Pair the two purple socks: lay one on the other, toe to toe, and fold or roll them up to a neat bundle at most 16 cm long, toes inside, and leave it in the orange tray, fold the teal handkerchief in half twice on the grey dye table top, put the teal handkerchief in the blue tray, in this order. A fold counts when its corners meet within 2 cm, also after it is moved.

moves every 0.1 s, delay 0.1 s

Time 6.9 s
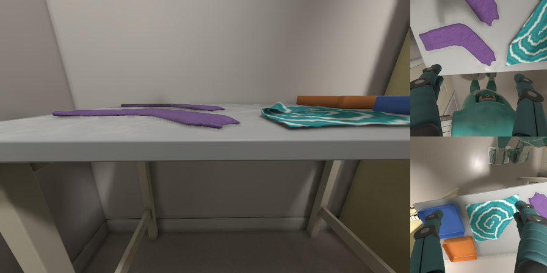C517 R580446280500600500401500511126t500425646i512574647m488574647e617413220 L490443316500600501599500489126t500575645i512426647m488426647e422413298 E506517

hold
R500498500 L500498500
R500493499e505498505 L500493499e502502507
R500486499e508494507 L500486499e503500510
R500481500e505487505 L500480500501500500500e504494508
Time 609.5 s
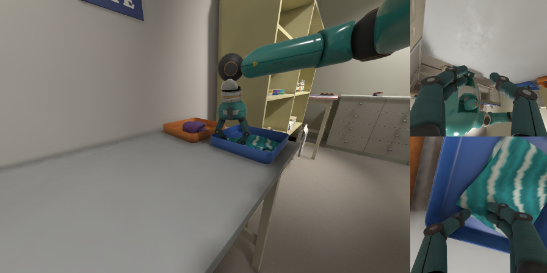C520 R526545363512598513595493469028t500477645i512522646m488521646e589474334 L377500263559580492513501599040t500529645i512472647m488471647e393455213 E454520

Rm500501501
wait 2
R500504500499500499500
R500504500499500498500m500502501
R500504500499500498500
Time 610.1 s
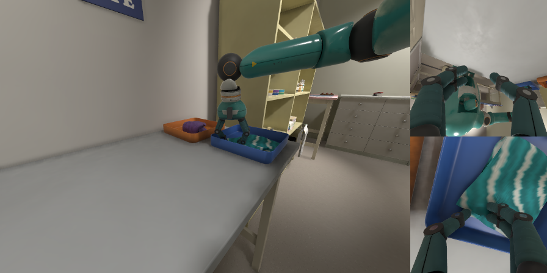C520 R526545363513598512595491469028t500477645i512522646m488522646e589475335 L377500263559580492513501599040t500529645i512472647m488471647e393455213 E454520

Rt500499501m500502501
Rt500498501
hold
Rt500495501i500502500m500503501
R502504499500501500500t500494501m500504501
R503504498500503501500t500491501i500504500m500507501
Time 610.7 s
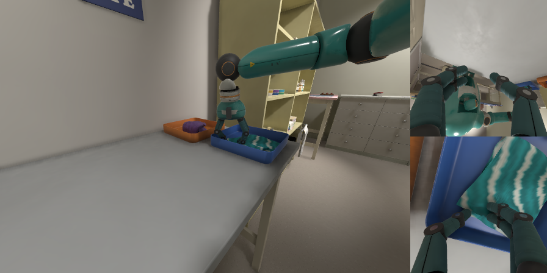C520 R526545363514598512594490469028t500478645i512523646m488522646e588476335 L377500263559580492513501599040t500529645i512472647m488471647e393455213 E454520

R503504498500504501500t500491501
R503504498500504500500t500491501i500504500m500508501
R503504498501504500500t500490501i500503500m500509501
R503504498501503501500t500489501i500504500m500510501
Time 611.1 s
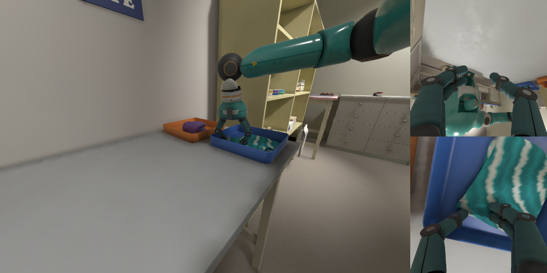C520 R527545362514598512593492463038t500472645i512527647m488527646e589475335 L377500263559580492513501599040t500529645i512472647m488471647e393455213 E454520

R503505498500503501500t500489501i500504500m500510501
R503505497t500491501m500510501
R502504498500501500500m500510501
hold
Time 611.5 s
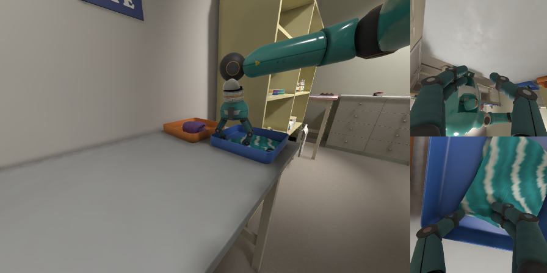C520 R527545361513598512591493460048t500466645i512531647m488531646e590473334 L377500263559580492513501599040t500529645i512472647m488471647e393455213 E454520

Rt500496501i500499500m500504501
Rt500504499i500496499m500497500
Rt500506499i500494499m500495500
R501502500t500504500i500498500m500497500
R500499500t500498500i500505500m500502500
